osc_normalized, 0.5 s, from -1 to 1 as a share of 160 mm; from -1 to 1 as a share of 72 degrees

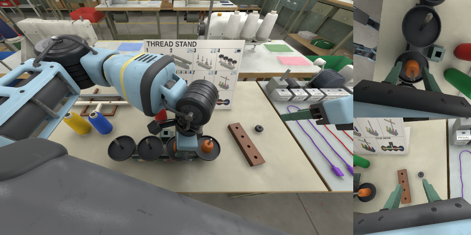R 511 -246 953, 42 27 -86, 54 -84 0, 52. L 369 63 845, -5 16 -99, 95 31 0, 52. Base. Head 17 53. Camera 210 22 1220, 57 17 -80, 29 -96 0

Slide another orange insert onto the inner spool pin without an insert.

[0.000, 0.000, 0.000, 0.000, 0.000, 0.000, 0.05, 0.120, 0.193, 0.459, 0.029, 0.022, 0.392, 0.06, 0.000, 0.000, 0.000, 0.000, 0.000]
